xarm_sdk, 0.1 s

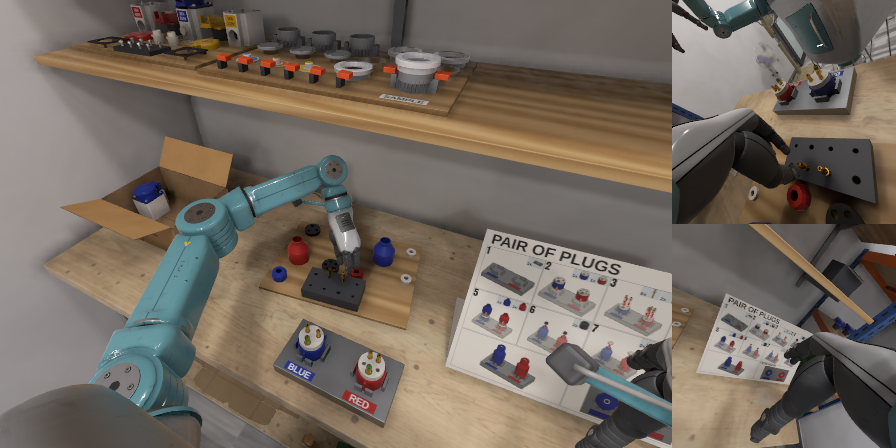R 491 -75 342, 9 11 -99, 99 6 10, 96, tips 15 -12 123, 21 106 124, 4 106 125. L 504 396 96, 0 0 -100, 12 99 0, 10, tips 15 -29 124, 15 -65 126, 6 -44 74. Base. Camera 202 -31 668, 42 64 -65, 84 -55 0
right.set_servo_cartesian([491.3, -74.8, 341.9, 174.4, -6.2, 94.2])
right.set_gripper_position(850)
right.move_thumb(15.0, -12.0, 123.1)
right.move_index(21.2, 105.6, 124.3)
right.move_middle(4.0, 106.3, 125.3)
left.set_servo_cartesian([503.8, 396.1, 96.3, -180.0, 0.3, 173.0])
left.set_gripper_position(91)
left.move_thumb(14.8, -29.0, 124.4)
left.move_index(15.1, -64.8, 125.9)
left.move_middle(6.4, -43.7, 74.1)
base.move(0.0, 0.0, 0.0)

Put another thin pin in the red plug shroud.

left.set_servo_cartesian([503.8, 396.1, 92.3, -180.0, 0.3, 173.0])
left.set_gripper_position(93)
left.move_thumb(14.8, -28.5, 124.4)
left.move_index(14.9, -64.7, 125.9)
left.move_middle(6.3, -43.9, 74.2)
base.move(0.1, -0.2, 0.0)
